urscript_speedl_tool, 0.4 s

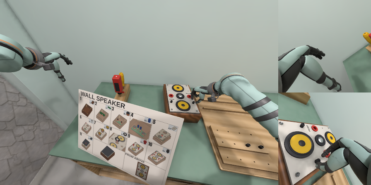R 300 413 383, -1 100 1, -37 -1 93, 10, tips 13 23 104, 13 55 105, 6 37 62. L -329 205 386, -1 94 35, 4 35 -94, 81, tips 13 8 104, 18 -86 105, 3 -87 105. Base. Head 9 29. Camera 523, -2 67 74, 100 3 0

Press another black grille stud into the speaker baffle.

speedl(in_tool([0.000, 0.000, 0.000, 0.00, 0.00, 0.00]), a=5) # right
rq_move(251) # right
set_thumb([0.000, 0.012, 0.000]) # right
set_index([0.003, -0.020, 0.000]) # right
set_middle([0.000, 0.000, 0.000]) # right
speedl(in_tool([0.000, 0.000, 0.000, 0.00, 0.00, 0.00]), a=5) # left
rq_move(0) # left
set_thumb([0.000, 0.000, 0.000]) # left
set_index([0.000, 0.000, 0.000]) # left
set_middle([0.000, 0.000, 0.000]) # left
set_base([0.000, 0.000, 0.000])
set_head([0.00, 0.00])
